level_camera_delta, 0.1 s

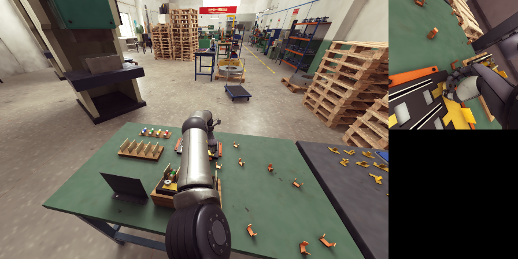R 103 564 525, 0 100 0, 25 0 -97, 22, tips 12 22 104, 20 56 105, 5 57 105, -9 36 47. Base. Head -80 38. Camera 1457, 0 62 79, 100 0 0

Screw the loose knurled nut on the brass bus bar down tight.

R499499499500499500503t500498500i500502500m500502500r500500500 B500500500
